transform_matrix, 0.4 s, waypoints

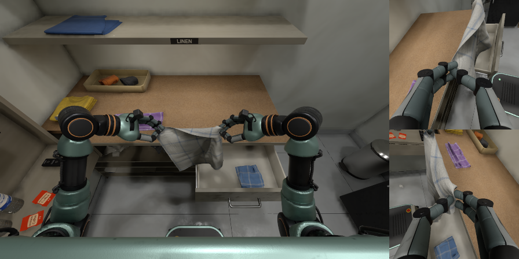R 454 -107 1042, 41 66 -64, 91 -29 28, 0, tips 0 -9 146, 12 7 147, -12 7 148. L 453 127 1043, 41 -65 -64, -91 -29 -28, 0, tips 0 0 142, 12 -1 145, -12 -3 144. Base. Head 0 52. Camera 128 0 1460, 62 0 -79, 0 -100 0
right matrix: 0.001 0.914 0.406 0.454 0.696 -0.292 0.655 -0.107 0.718 0.282 -0.637 1.042; gripper: 0.000; thumb: 0.000 -0.009 0.146; index: 0.012 0.007 0.147; middle: -0.012 0.007 0.148
left matrix: 0.006 -0.913 0.407 0.453 -0.698 -0.295 -0.653 0.127 0.716 -0.280 -0.639 1.043; gripper: 0.000; thumb: 0.000 0.000 0.142; index: 0.012 -0.001 0.145; middle: -0.012 -0.003 0.144
base: 0.000 0.000 0.000
head: -0.001 0.905

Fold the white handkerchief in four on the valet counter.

right matrix: 0.000 0.914 0.406 0.454 0.708 -0.287 0.645 -0.107 0.706 0.287 -0.647 1.042; thumb: 0.000 0.018 0.131; index: 0.012 -0.014 0.136; middle: -0.012 -0.016 0.136
left matrix: 0.000 -0.915 0.405 0.453 -0.707 -0.286 -0.647 0.127 0.707 -0.286 -0.647 1.043; thumb: 0.000 -0.017 0.131; index: 0.012 0.016 0.136; middle: -0.012 0.011 0.136
head: -0.001 0.903
